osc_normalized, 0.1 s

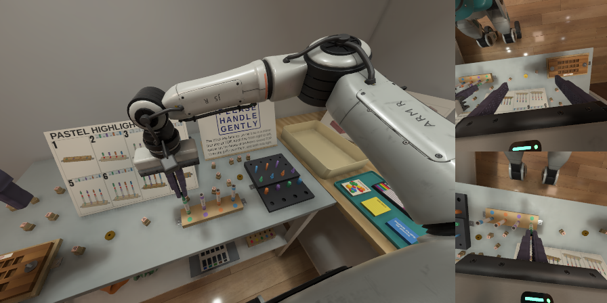R 428 19 930, 0 0 -100, 2 100 0, 6. L 380 315 1093, 0 0 -100, 0 100 0, 128. Base. Head -19 42. Camera 149 -27 1312, 70 -24 -67, -33 -95 0

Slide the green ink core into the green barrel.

[-0.004, -0.003, -0.044, 0.000, 0.000, 0.000, 1.00, 0.000, 0.000, 0.000, 0.000, 0.000, 0.000, -1.00, 0.000, 0.000, 0.000, 0.000, 0.000]
